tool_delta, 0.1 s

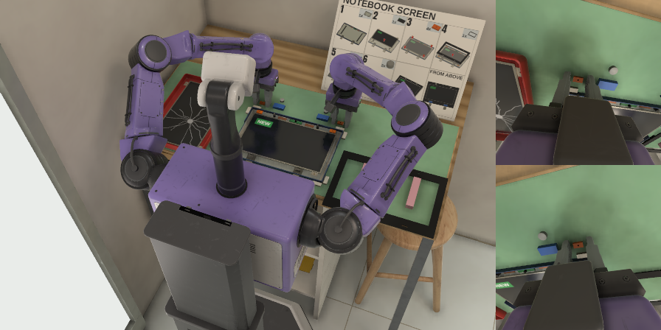R 212 1205 1123, 0 100 0, 92 0 -39, 30. L -24 1204 1222, 0 100 -1, 93 0 -38, 30. Base. Camera 1228, -5 78 62, 100 6 0

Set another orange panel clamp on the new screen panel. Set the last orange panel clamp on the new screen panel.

R500500500500500500497 L500500500500500500497 B500500500
